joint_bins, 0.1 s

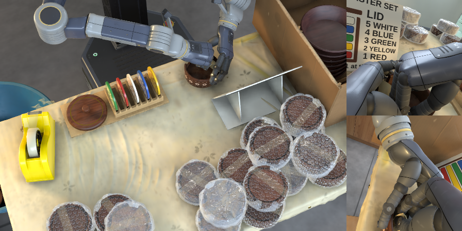R joints 29 80 -95 80 106 -47 -25, 502 14 30, -13 14 -98, 37 92 8, 0, tips 18 43 122, 27 50 125, 4 35 119, -10 43 55, -22 42 51. L joints 0 16 -4 97 46 -66 20, 519 5 40, -3 -82 -57, -100 6 -2, 96, tips 17 4 125, 31 -126 113, 4 -116 122, -12 -113 119, -28 -99 105. Torso joints 423. Camera 1364 -508 1408, -46 22 -86, 46 89 -2

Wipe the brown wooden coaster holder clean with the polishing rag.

132 128 122 137 110 149 143 0 128 131 126 127 127 128 128 126 127 128 128 128 128 128 128 128 128 128 128 128 128 128 252 128 128 128 128 128 128 128 128 128 128 128 128 128 128 128 128
